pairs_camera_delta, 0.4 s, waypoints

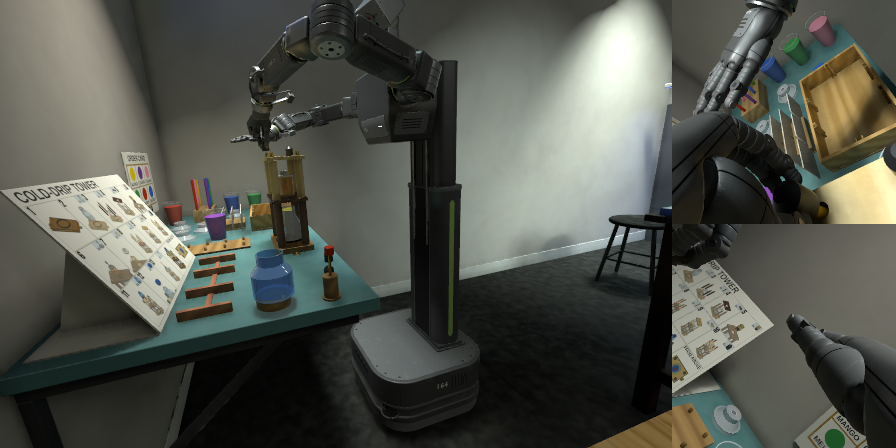R -306 -255 1132, -26 96 -11, -64 -26 -72, 25, tips 47 88 62, 23 121 81, 4 129 86, -15 122 82, -33 103 71. L -230 -257 988, 6 97 24, 51 18 -84, 16, tips 12 -24 104, 20 -53 105, 5 -53 105, -8 -36 47, -18 -35 43. Base. Camera 1032, -7 -97 -24

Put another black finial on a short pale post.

R: position x=+0 y=+0 z=+0 rotation rx=-0.3 ry=-0.8 rz=+0.1 grip=+1 thumb thumb_x=+0 thumb_y=+0 thumb_z=+1 index index_x=+0 index_y=+1 index_z=-1 middle middle_x=+0 middle_y=+0 middle_z=+0 ring ring_x=+0 ring_y=+0 ring_z=+0 | L: position x=+2 y=+11 z=+3 rotation rx=-0.3 ry=-0.3 rz=-0.2 grip=-14 thumb thumb_x=+1 thumb_y=-17 thumb_z=-5 index index_x=-1 index_y=+8 index_z=-2 middle middle_x=+0 middle_y=+9 middle_z=-4 ring ring_x=+0 ring_y=+0 ring_z=+0 little little_x=+1 little_y=+1 little_z=+1 | base forward=+0 left=+0 turn_left=+0.0
